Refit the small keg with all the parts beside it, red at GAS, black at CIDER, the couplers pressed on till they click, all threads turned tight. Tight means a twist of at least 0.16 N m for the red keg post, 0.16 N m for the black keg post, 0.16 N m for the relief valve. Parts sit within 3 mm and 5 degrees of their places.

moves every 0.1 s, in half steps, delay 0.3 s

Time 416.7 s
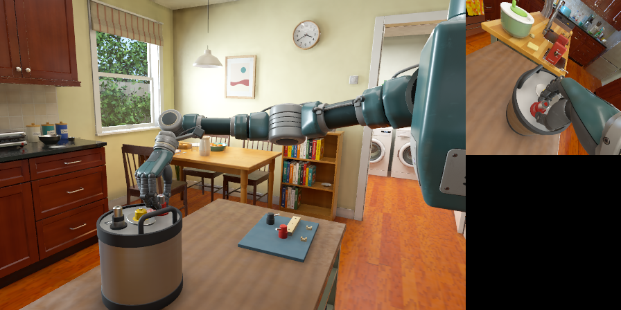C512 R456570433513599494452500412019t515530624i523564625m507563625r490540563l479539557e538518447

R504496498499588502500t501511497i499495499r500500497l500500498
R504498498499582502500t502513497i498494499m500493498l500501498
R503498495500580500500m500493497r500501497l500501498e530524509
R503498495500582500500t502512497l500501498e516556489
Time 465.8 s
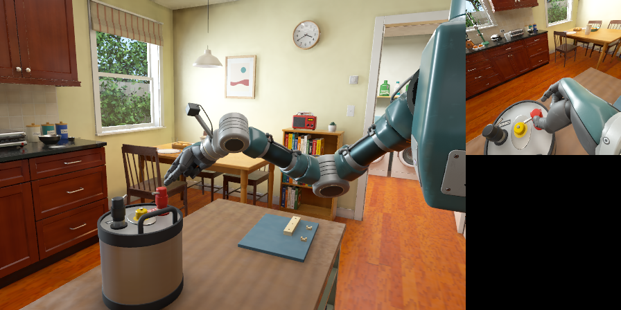C512 R462552436433573485476498597022t516520625i516571625m506544570r490540562l478540555e569552450

R535460527r500500502l500500501
R526470519
R515482510
hold
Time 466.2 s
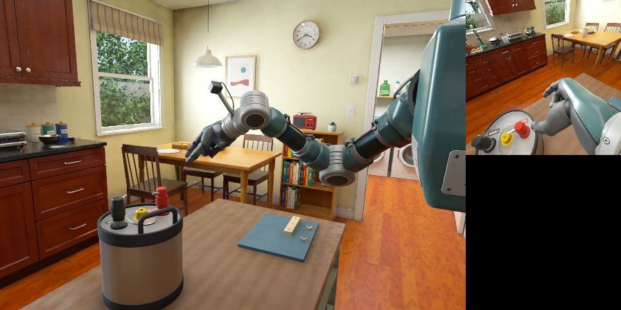C512 R474540446433573485477498597041t515508625i515585626m506544574r490540564l478539559e578547459

hold
hold
hold
hold
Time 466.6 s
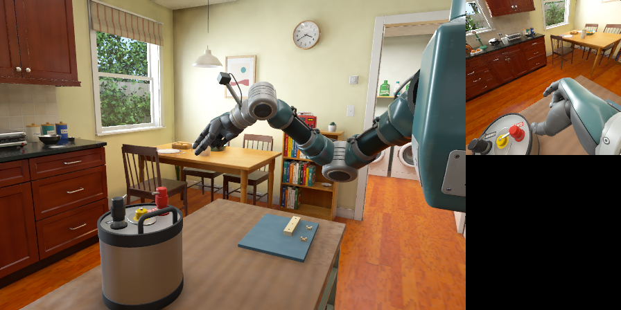C512 R478536449433573485476498597043t515507625i515587626m506544574r490540566l478539560e580545461

R500500496
hold
hold
hold
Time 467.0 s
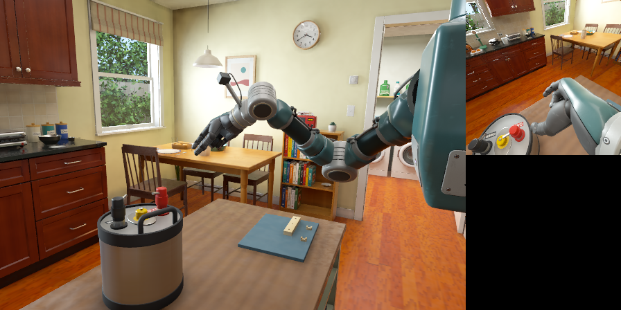C512 R478536449433573485477498597043t515507625i515587626m506544574r490540566l478539560e580545461

hold
hold
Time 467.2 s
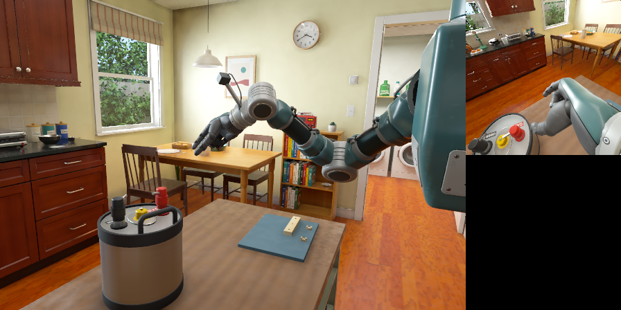C512 R477536449433573485477498597043t515507625i515587626m506544574r490540566l478539560e580545461

hold
hold
hold
hold
hold
hold
hold
hold
hold
hold
hold
hold
R502500497
done
